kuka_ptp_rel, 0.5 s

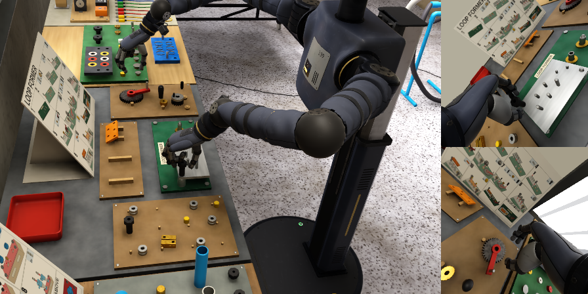R joints 94 64 -103 90 78 -45 23, 620 -366 112, 0 0 -100, 99 16 0, 42, tips 15 18 124, 24 75 125, 6 75 125, -10 40 66, -21 39 60. L joints 103 46 -120 117 53 -46 65, 517 134 80, -1 0 -100, -91 41 1, 30, tips 15 -24 124, 23 -69 125, 7 -69 125, -10 -40 66, -22 -40 59. Torso joints 708. Base. Camera 685 1108 890, -21 -77 -60, -97 21 8

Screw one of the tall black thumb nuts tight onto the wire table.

R: PTP_REL {A1 -0.11, A2 -0.02, A3 -0.08, A4 0.13, A5 -0.29, A6 0.14, A7 0.29}
R: GRIP(41.4)
L: PTP_REL {A1 -6.13, A2 -16.05, A3 8.05, A4 -5.35, A5 4.86, A6 -42.60, A7 54.47}
L: GRIP(29.7)
SET_torso({t1 1.8})
